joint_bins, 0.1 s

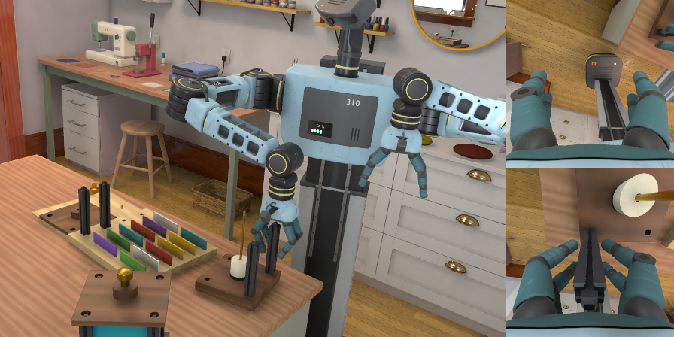R joints 94 30 -105 106 -90 76 -4, 424 -67 87, 0 1 -100, -17 -99 -1, 30, tips 18 -23 131, 19 23 131, -19 21 131, -19 -21 131. L joints 101 53 -76 122 -72 105 -18, 370 170 277, 0 0 -100, 0 -100 0, 112, tips 19 66 131, 19 -66 131, -19 -66 131, -19 66 131. Torso joints 721. Base. Camera 1513 147 712, -90 -24 -36, -28 96 8

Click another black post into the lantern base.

135 130 134 130 136 136 127 66 128 128 128 128 128 128 128 128 128 128 128 128 128 128 128 128 128 128 128 255 128 128 128 128 128 128 128 128 128 128 128 128 128 128 128 128
